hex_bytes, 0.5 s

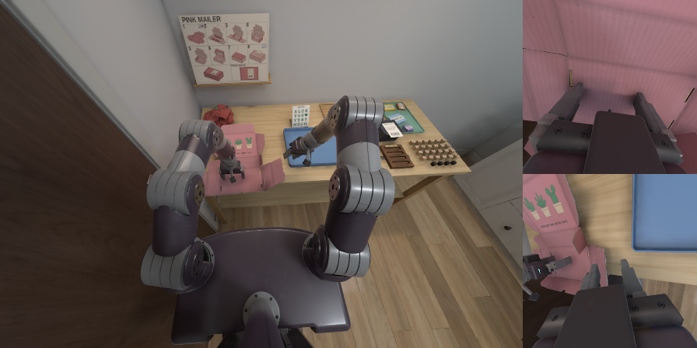R 140 682 522, -40 89 22, 91 36 19, 40. L -150 806 478, 0 100 6, 100 0 7, 94. Base. Camera 1622, 0 85 52, 100 0 0

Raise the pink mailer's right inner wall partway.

90A8448546C76F885B92D80080080080080080000E800800800
